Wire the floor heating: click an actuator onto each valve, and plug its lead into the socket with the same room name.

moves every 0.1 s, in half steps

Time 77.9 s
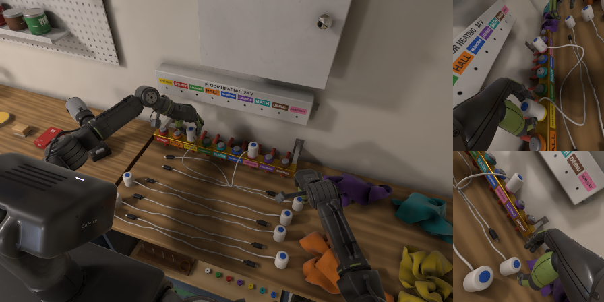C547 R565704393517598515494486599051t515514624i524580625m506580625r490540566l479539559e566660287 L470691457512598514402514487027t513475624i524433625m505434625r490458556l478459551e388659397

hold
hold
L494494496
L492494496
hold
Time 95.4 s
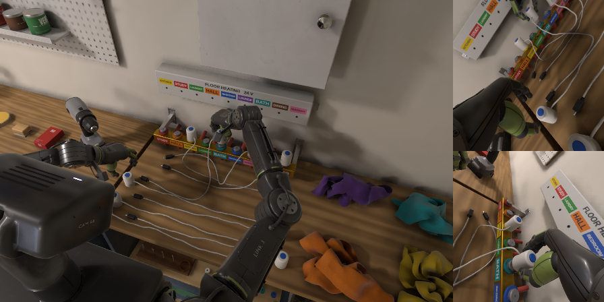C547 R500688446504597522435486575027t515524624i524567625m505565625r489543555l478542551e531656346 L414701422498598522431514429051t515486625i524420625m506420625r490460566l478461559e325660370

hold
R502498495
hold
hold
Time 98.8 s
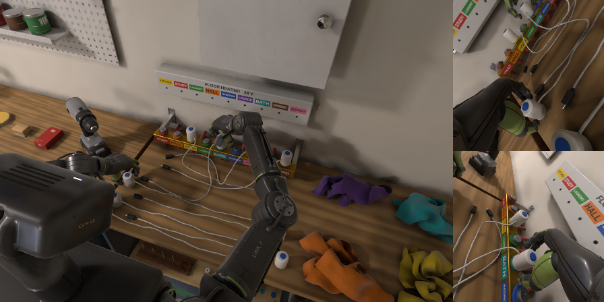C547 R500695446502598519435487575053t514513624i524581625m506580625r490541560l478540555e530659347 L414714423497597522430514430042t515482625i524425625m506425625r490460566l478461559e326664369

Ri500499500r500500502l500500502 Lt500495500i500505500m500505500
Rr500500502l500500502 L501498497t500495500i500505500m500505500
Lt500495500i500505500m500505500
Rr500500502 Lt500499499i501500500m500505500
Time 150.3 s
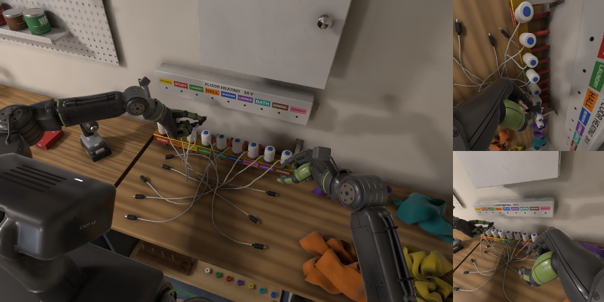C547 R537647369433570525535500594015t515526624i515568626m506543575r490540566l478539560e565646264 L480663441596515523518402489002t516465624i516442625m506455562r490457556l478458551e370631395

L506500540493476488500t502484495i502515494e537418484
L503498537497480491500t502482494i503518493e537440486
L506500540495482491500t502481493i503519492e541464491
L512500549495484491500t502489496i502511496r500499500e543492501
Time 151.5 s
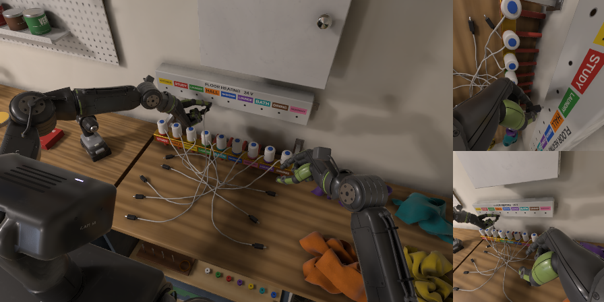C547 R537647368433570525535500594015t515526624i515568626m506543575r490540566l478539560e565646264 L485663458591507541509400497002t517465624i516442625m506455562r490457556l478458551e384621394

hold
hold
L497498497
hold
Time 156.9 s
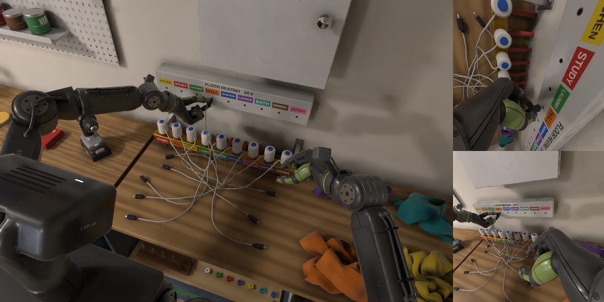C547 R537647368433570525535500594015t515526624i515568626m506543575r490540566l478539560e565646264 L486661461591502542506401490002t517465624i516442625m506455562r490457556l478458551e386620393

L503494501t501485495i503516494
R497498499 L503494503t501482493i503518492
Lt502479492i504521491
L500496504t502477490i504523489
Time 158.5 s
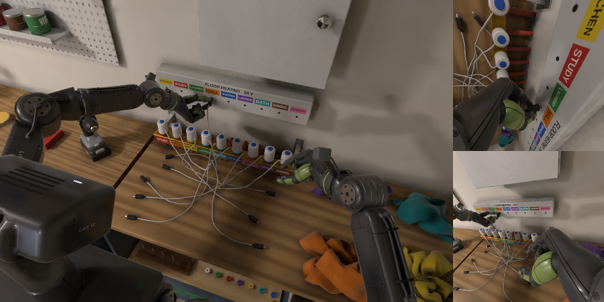C547 R537647368433570525535500594015t515526624i515568626m506543575r490540566l478539560e565646264 L487660462591502542507401491000t516463623i516442625m506455562r490457556l478458551e387621394

hold
hold
L499492509
hold
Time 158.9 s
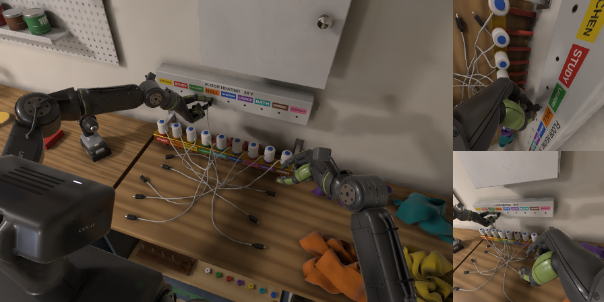C547 R537647368433570525535500594015t515526624i515568626m506543575r490540566l478539560e565646264 L487660462591502542507401491000t516463623i516442625m506455562r490457556l478458551e387621394

L500492513
L503490514
L504488516
hold
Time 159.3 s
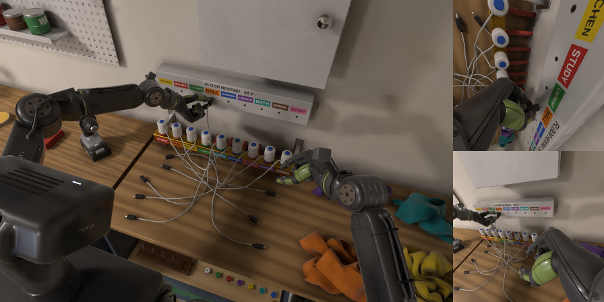C547 R537647368434570525535500594015t515526624i515568626m506543575r490540566l478539560e565646264 L487660462591503542507401491000t515463623i516441625m506455562r490457556l478458551e388622394

Lt505477490
hold
hold
L500492513
hold
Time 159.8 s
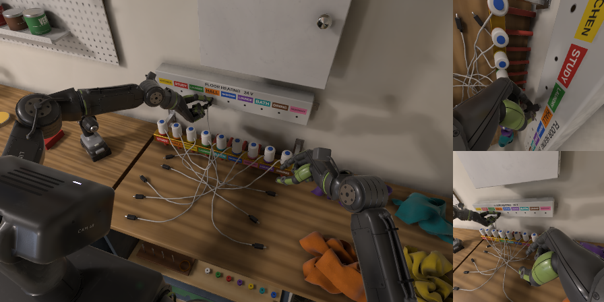C547 R537647368433570525535500594015t515526624i515568626m506543575r490540566l478539560e565646264 L487660462591503542507401491000t515463623i516441625m506455562r490457556l478458551e388622394

L501490515
L503490518
L503490520
Lt503476490
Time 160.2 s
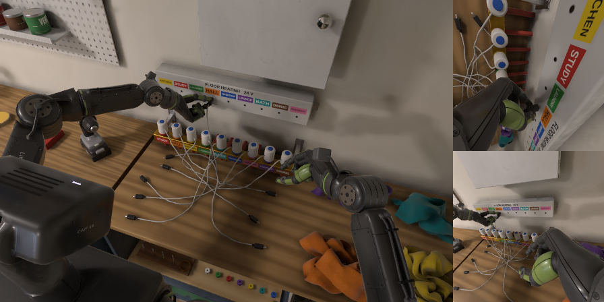C547 R537647368434570525535499594015t515526624i515568626m506543575r490540566l478539560e565646264 L487660462591503542507401491000t514463623i516441625m506455562r490457556l478458551e388623394

L504490518
hold
hold
hold
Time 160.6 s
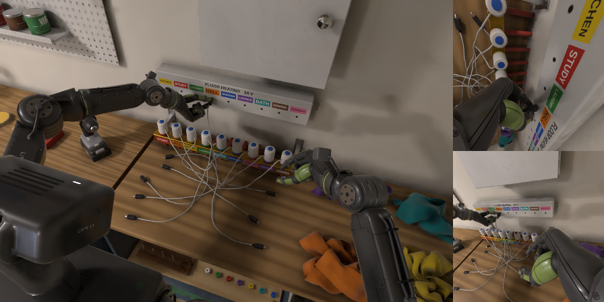C547 R537647368433570525535500594015t515526624i515568626m506543575r490540566l478539560e565646264 L487660463591503542507401492000t511462623i516441625m506455562r490457556l478458551e388623394

hold
hold
hold
hold
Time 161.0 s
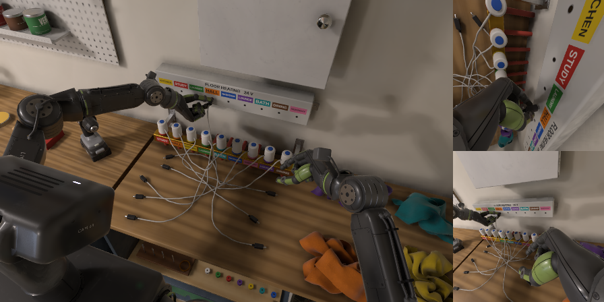C547 R537647368433570525535500594015t515526624i515568626m506543575r490540566l478539560e565646264 L487660463591503542507401492000t511462623i516441625m506455562r490457556l478458551e388623394

hold
L500494506t504487495i503516494
L497498499t500499500i500502500
L497498499t500502500i500498500
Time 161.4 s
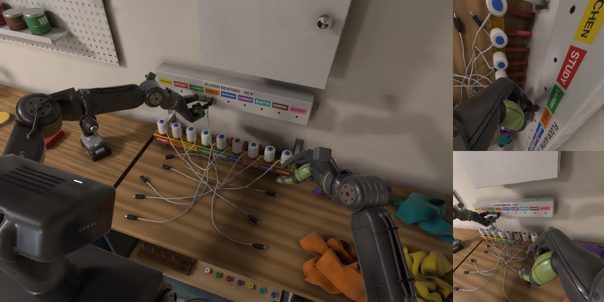C547 R537647368433570525535500594015t515526624i515568626m506543575r490540566l478539560e565646264 L487660463591502542506401491002t511464623i515440626m506455562r490457556l478458551e387622394

Lt499503500i499496500
Lt500503500i500496500
Li500497500
Lt501502500m500500502r500501501l500501501
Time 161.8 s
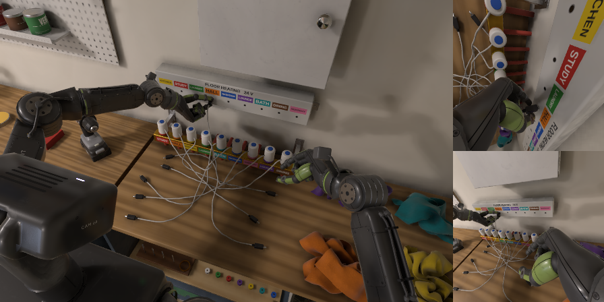C547 R537647368433570525535500594015t515526624i515568626m506543575r490540566l478539560e565646264 L487660463591502542506401490007t511467623i515436626m506455562r490457556l478458551e387621394

Lt502503501r500500503
Lt503503501m500501507r500501505l501502505
Lt503503501m500501508r500503505l501501504
L498498494498500501500r500502505
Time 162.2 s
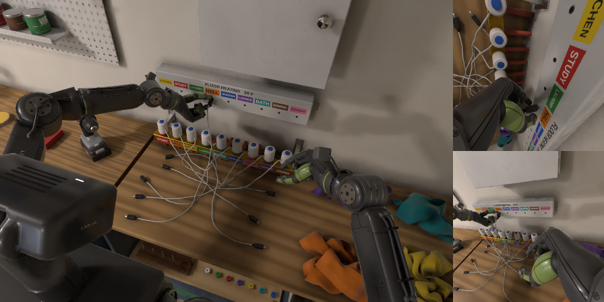C547 R537647368433570525535500594015t515526624i515568626m506543575r490540566l478539560e565646264 L487660463591502542506401491010t514470624i515435626m507456570r490459561l479460555e387621394

L498498488496500501500m500500502r500501504l500500502
L496498484494502502500m500500502
L496498482492502501500r500500502l500500502
L496498484494502500500m500500502r500500502
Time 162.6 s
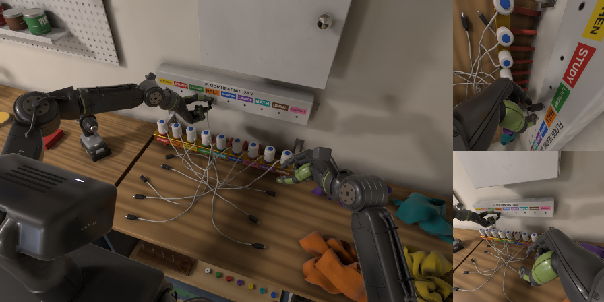C547 R537647368433570525535500594015t515526624i515568626m506543575r490540566l478539560e565646264 L487660460591505541507400495010t515471624i515435626m507456573r490460565l478460557e386621394

L497498486496502501500m500500502l500500502
L497498493496500501500
hold
Ll501500501
L497498497
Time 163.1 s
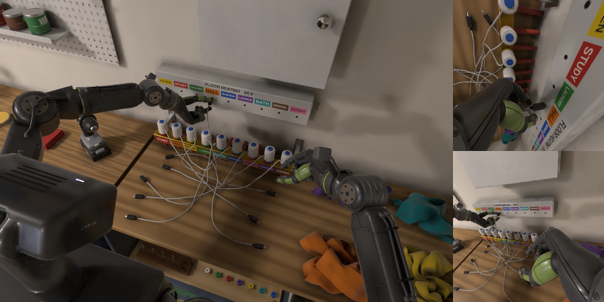C547 R537647368433570525535500594015t515526624i515568626m506543575r490540566l478539560e565646264 L487661458591506541508400497010t515471624i515435626m507456574r490460566l479461559e386620393

hold
Lt500496500i500505500
L499500498502500499500
L502500499t500496500i500506500
Lt500496500i501506500
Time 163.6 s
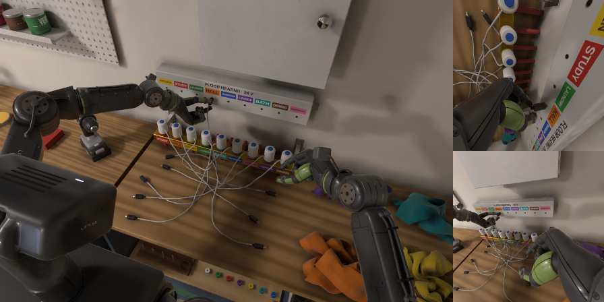C547 R537647368433570525535500594015t515526624i515568626m506543575r490540566l478539560e565646264 L488661458591506541508400497005t515468624i515439626m507456574r490460566l479461560e386620394

L497498499t500496500i501506500
Lt500496500i500501499
Lt500499500i500503499
L496494501t501494498i501508497m500500499r500500499l500500499
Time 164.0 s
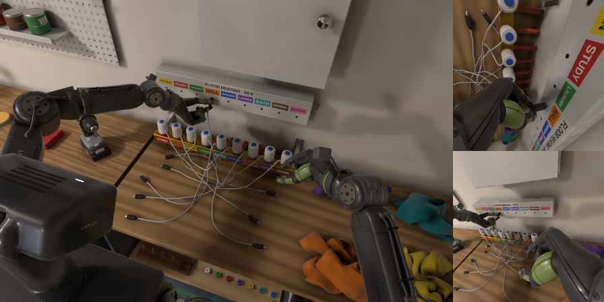C547 R537647368433570525535500594015t515526624i515568626m506543575r490540566l478539560e565646264 L488661458591506541508400497000t515464625i516443626m507456574r490460566l479461560e386620394

L497492503i501509498m500500497r500500497l500500498
L498492505t501494498l500500497
L499494509i501508498m500500497r500500497
L501496515i501509497m500500497r500500497l500499498
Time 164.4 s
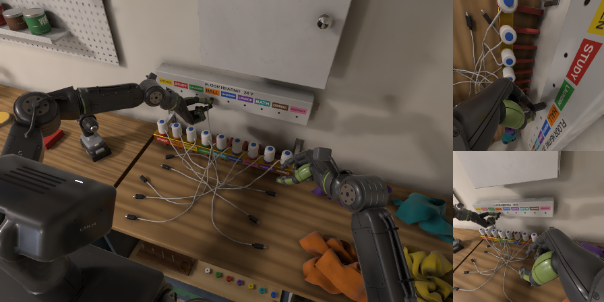C547 R537647368433570525535500594015t515526624i515568626m506543575r490540566l478539560e565646264 L488660458591506541508400497000t514463624i516444626m507456571r490460563l479460557e387621394

L501496521t502493498i502510497m500500497l500499498
L503494525t502492498i502511496m500500497r500499498l500499498
L502496523t505490497i502513495m500500497r500499498l500500498
L501496519t507489497i502515495m500500497r500499498l500500498
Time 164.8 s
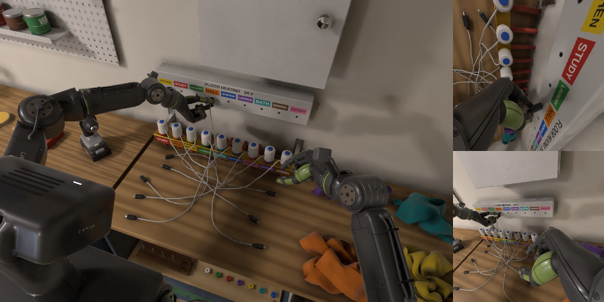C547 R537647368434570525535500594015t515526624i515568626m506543575r490540566l478539560e565646264 L489660460591506540508400497000t508463623i516444626m507456567r490459560l478459554e389623394

Lt508488497r500499498
Lt509487497i503517494m500499498r500499498l500499498
hold
Lt509486496m500499498r499499498
L501496515
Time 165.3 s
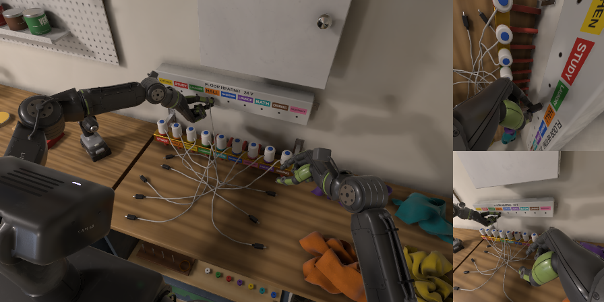C547 R537647368434570525535499594015t515526624i515568626m506543575r490540566l478539560e565646264 L489660460591506540508400497000t507463623i516444626m507455564r490457557l478459552e389623394

L502496510t508491498i502512496m500501501r500500501l501501501
L502494506t508499500i501503498m500503505l501501504
L501494504t507508501i499493499m500503507r500501505l501502506
L501494502t508509501i499492499m499500508l500501505
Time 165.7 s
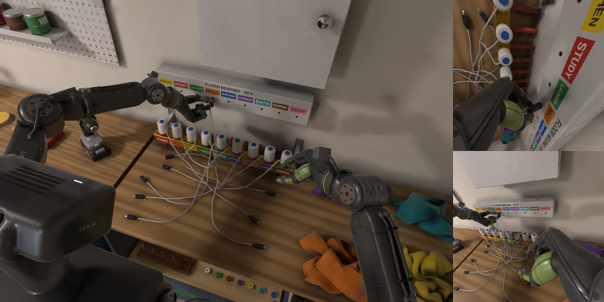C547 R537647368433570525535500594015t515526624i515568626m506543575r490540566l478539560e565646264 L489660460591506541508400497000t509465623i516441626m507457568r490458559l479460555e388622394

L499496503t508509501i499492499l500500503
Lt503503501m500499503r500500502l500500502
L491496488t500500501i500499500r500500502
L486496484t499499500r500500502
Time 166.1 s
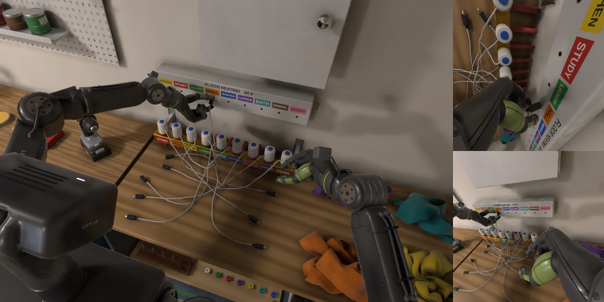C547 R537647369433570525535500594015t515526624i515568626m506543575r490540566l478539560e565646264 L489660460591506541508400497012t516472625i515434625m507456574r490458564l478461559e388622394

L484498485
L485500488r500501501
L491500493r500501501
hold
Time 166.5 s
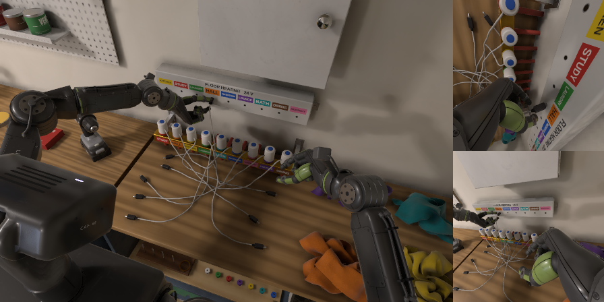C547 R537647368433570525535500594015t515526624i515568626m506543575r490540566l478539560e565646264 L487660458591506541508400497011t515472624i515435625m507456574r490459565l478461559e385620393

Lr500501501
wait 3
L497496497
hold
hold
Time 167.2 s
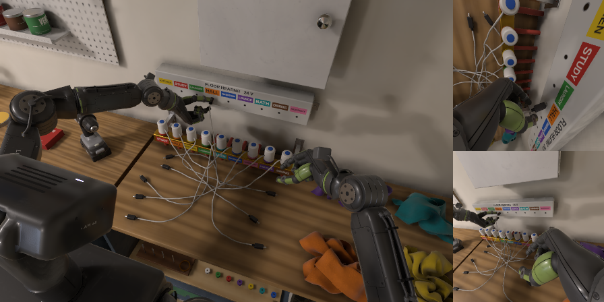C547 R537647368433570525535500594015t515526624i515568626m506543575r490540566l478539560e565646264 L487660458591506541508400497011t515472624i515435625m507456574r490460566l478461559e385620393

hold
L497496499t500495500i500504500
L497494499
Li500504500
L499496498t500496500i501504500
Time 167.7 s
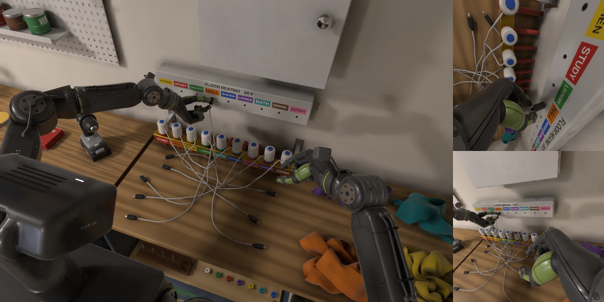C547 R537647368433570525535500594015t515526624i515568626m506543575r490540566l478539560e565646264 L487659458591506541508400497005t515467624i515438625m507456574r490460566l478461559e385620393

Lt499496500i500504500
L497498499t499496500i500504500
L494500500t500495500i501504500
L490502502t500495500i500505500
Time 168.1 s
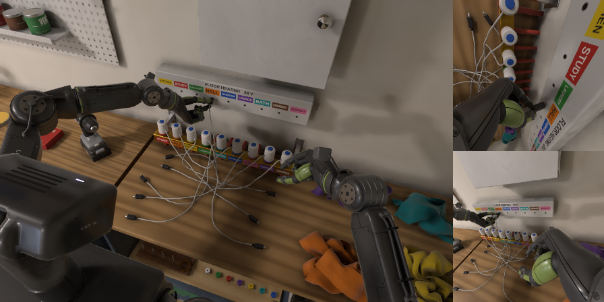C547 R537647368433570525535500594015t515526624i515568626m506543575r490540566l478539560e565646264 L487660458591506541508400497000t515462625i516443626m507456574r490460566l478461559e385620393

L489500504t500495500i500505500
L491498505t500501500i501506500
L494498507t501494498i501507498
L496498508t502489497i502511497m500500498r500500498l501500499
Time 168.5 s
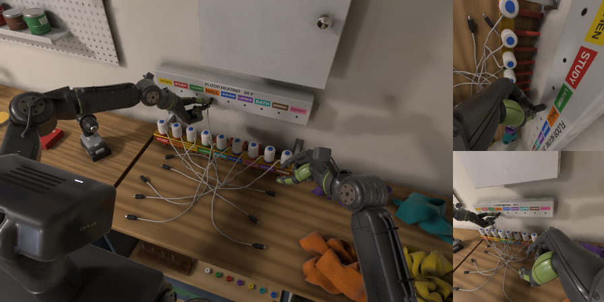C547 R537647368433570525535500594015t515526624i515568626m506543575r490540566l478539560e565646264 L486660459591506541508400497000t514461625i516445626m507456574r490460566l478461559e384621394

L499496509i502510497m500500497r500500497l501500498
L500494511m500500497r500500497l500500497
Lt502490497i502511496m500500497r500500497
Lr500499498l500499498
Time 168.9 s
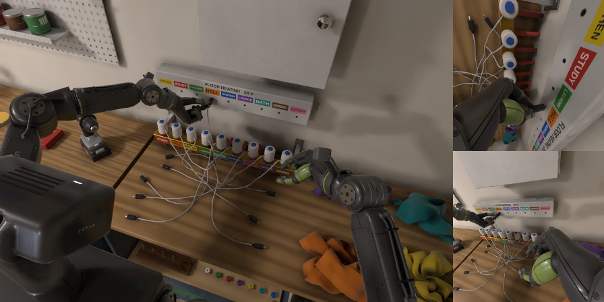C547 R537647368433570525535500594015t515526624i515568626m506543575r490540566l478539560e565646264 L485660459591506540508400497000t513459625i516444627m507456570r490460562l478460556e385621394

hold
hold
L499494509502498499500
hold
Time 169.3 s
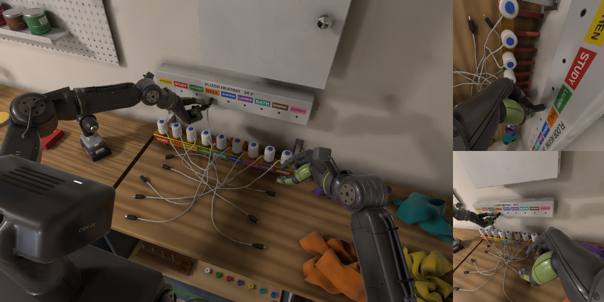C547 R537647368433570525535500594015t515526624i515568626m506543575r490540566l478539560e565646264 L485660459591507541509400497000t513459625i516444627m507456569r490459561l479460555e385621394

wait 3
L500492511
L500490513
L501490515
L503492518
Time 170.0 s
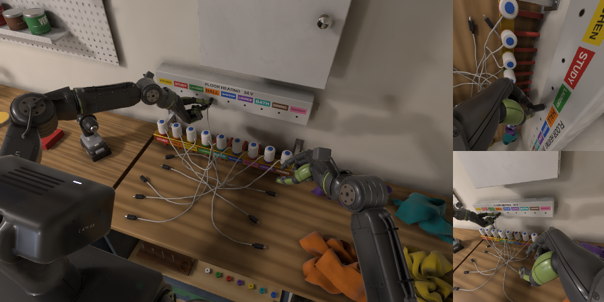C547 R537647368433570525535500594015t515526624i515568626m506543575r490540566l478539560e565646264 L485660459591507540509400497000t513458624i516443627m507456569r490459561l479460555e385621394

L504492522
L505490524
L505490524
hold
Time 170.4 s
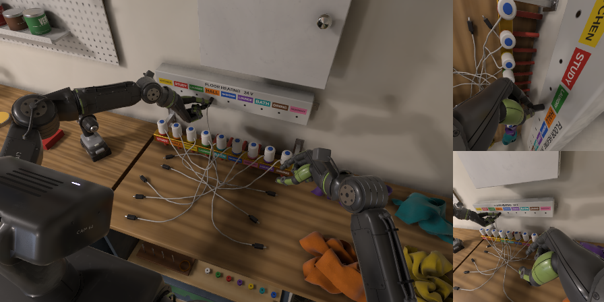C547 R537647368434570525535499594015t515526624i515568626m506543575r490540566l478539560e565646264 L485660460591507541509400498000t513458624i516443627m507456569r490459561l479460555e386623394

hold
hold
hold
R484506508 L501496508m500500499r500499499
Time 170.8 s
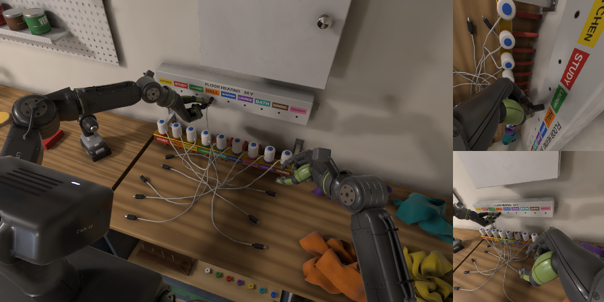C547 R537647368434570525535499594015t515526624i515568626m506543575r490540566l478539560e565646264 L485660460591507540509400498000t513458624i516443627m507456569r490459561l479460555e386623394

R462516512 L498496501t502498499i501506498m500500501r500500501l500501501e496486495
R433526516498498501500 L498498501t502509500i500496499m500500503r500500502l500500502
R408534517 L496496500t501515500i499489499m500500505r500502503l500500502
R394540518499498498500 L486494497t501516500i499488499m500500502r500501503l500500502
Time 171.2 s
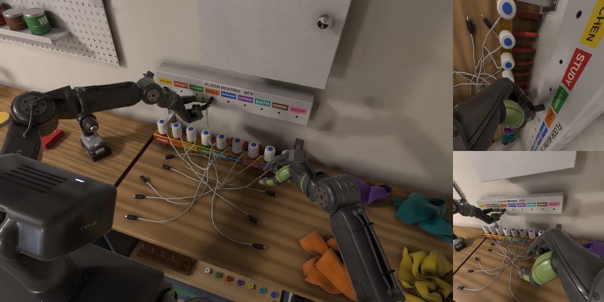C547 R524653371433570524534500594015t515526624i515568626m506543575r490540566l478539560e566647267 L485660460591506541508400497002t514465624i516440626m507456572r490460563l478460557e385621394

R387540518499496498500 L474494486500500500500t501511500i499490500m500500502r500500502
R385542517500496500500 L458492473t501504500i500496500r500500502l500500501
R385542517e503516576 L446490463501502502500i500499500r500500501l500500501
R385542519500498500500e497518591 L443488444501504504500i500501500r500500501
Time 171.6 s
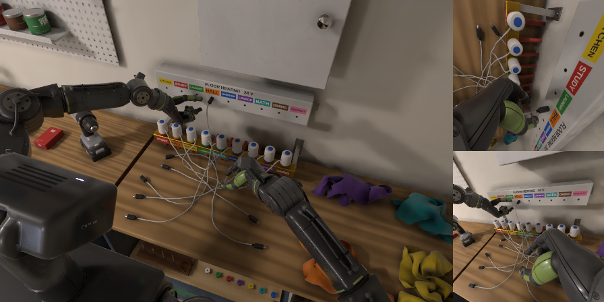C547 R500662376433571523532500595015t515526624i515568626m506543575r490540566l478539560e567651281 L477659456591507541509400497017t515475624i515431625m507456574r490460566l478460558e376616392

R388542520500498500500 L445486427502508506500l501501501
R393548516500496500500 L446482413505512509500
R396556513 L446480407507514512500e450436446
R405564508500498500500 L436478415510520515500e436460449
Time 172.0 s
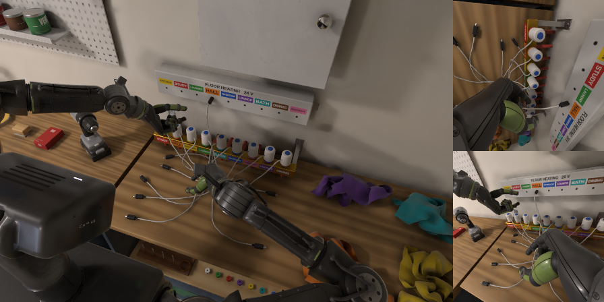C547 R476674380432571521530500596015t515526624i515568626m506543575r490540566l478539560e563658304 L466656438593511534515401492016t515475624i515432625m507456574r490460566l479461559e363604382

R410574504500496500500 L422478429513526519500e418492458
R413580502500494500500 L407478445517530523500e402520462
R415584502 L400478454520534525500e395552469
R420584502499496498500 L397478457522538526500e394580473
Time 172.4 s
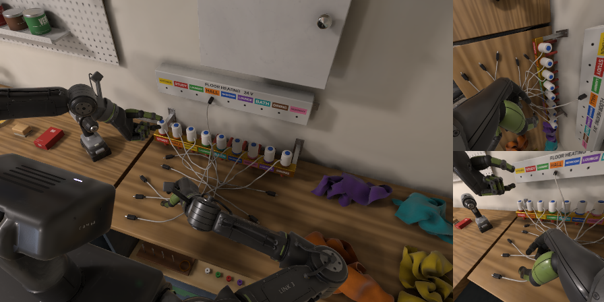C547 R457691380431571518526501596015t515526624i515568626m506543575r490540566l478539560e552673319 L447652424596523516527407475016t515475624i515432625m507456574r490460566l479461559e342607373

R422578503 L395476460522536526500e407580468
R431570504502498499500 L401478462522534524500
R442560505 L412478464519532523500
R461542504 L436482471515524518500
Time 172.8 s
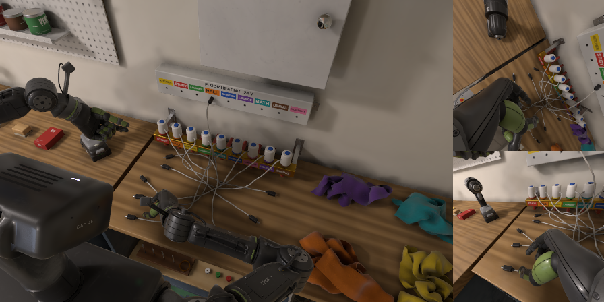C547 R441707382432571517524500597015t515526624i515568626m506543575r490540566l478539560e540687325 L425648415592539498533418454016t515475624i515432625m507456574r490460566l479461559e325621365

R476526505500500500500 L459488481509516514500e478530487
R491512503 L479494491505508507500
L495498498
hold
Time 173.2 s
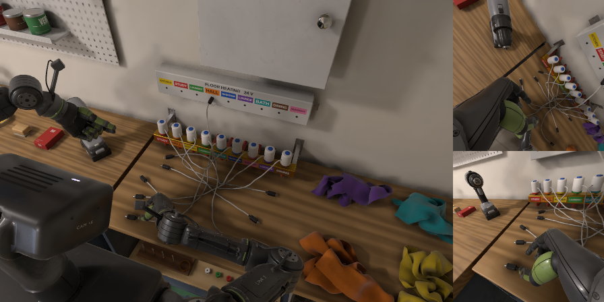C547 R437711383432571517524500597015t515526624i515568626m506543575r490540566l478539560e536690326 L419648413589544493534422447016t515475624i515432625m507456574r490460566l479461559e322626363

hold
hold
hold
R503498497 L503496497
R505498496
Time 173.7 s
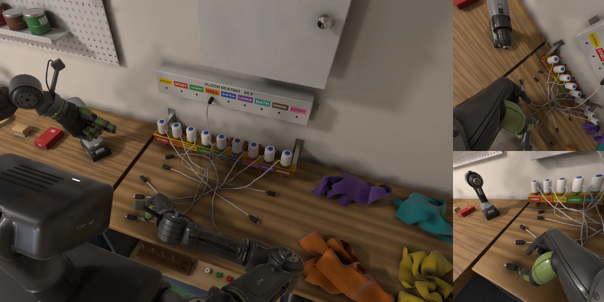C547 R438711382432571517524500597015t515526624i515568626m506543575r490540566l478539560e536690326 L419647413589544493534422447016t515475625i515432625m507456574r490460566l479461559e322626363

hold
L503498497
hold
hold
R493504498500498500500
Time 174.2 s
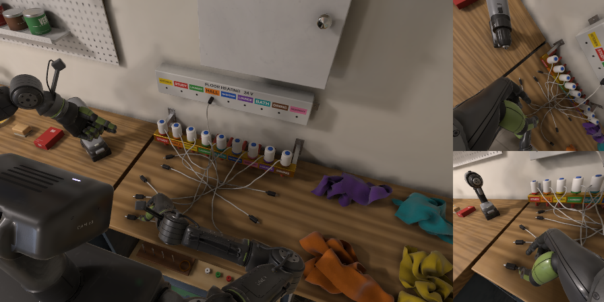C547 R438711382432571517524500597015t515526624i515568626m506543575r490540566l478539560e537690326 L419647413589544493534422447016t515475624i515432625m507456574r490460566l479461559e322625363

R485514499e490504508
R475526503501496502500
R465534504501494502500
R465536504
